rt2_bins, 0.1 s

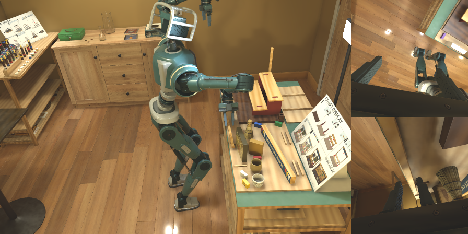R 268 -295 879, -15 -63 -76, 97 -23 0, 30. L 332 334 1274, 0 0 -100, 0 -100 0, 110. Base. Camera -252 -1645 2014, 12 80 -59, 97 -21 -9

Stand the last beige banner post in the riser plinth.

0 127 125 123 128 128 128 186 128 128 128 128 128 128 0 128 128 128
